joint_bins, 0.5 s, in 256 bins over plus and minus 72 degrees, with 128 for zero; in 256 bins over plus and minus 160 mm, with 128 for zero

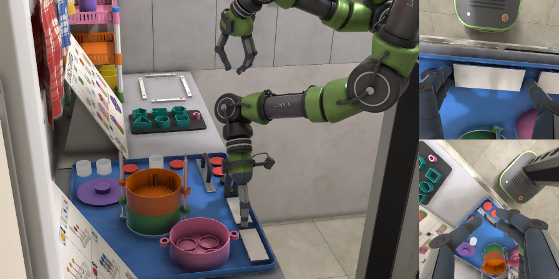R joints -2 -29 141 -26 -81 -141, 316 -261 274, 0 0 -100, -76 64 1, 21, tips 0 -20 145, 12 19 146, -12 19 146. L joints -42 5 67 -29 -100 -46, 369 33 21, 0 0 -100, 1 100 0, 118, tips 0 68 146, 12 -68 147, -12 -67 147. Torso joints 811. Base. Camera 660 1103 761, -18 -87 -45, -98 19 2

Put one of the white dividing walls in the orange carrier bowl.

128 128 128 128 128 128 33 128 131 128 128 124 128 128 124 128 128 128 129 128 128 128 226 128 125 128 128 132 128 128 134 128 128 128 128 128
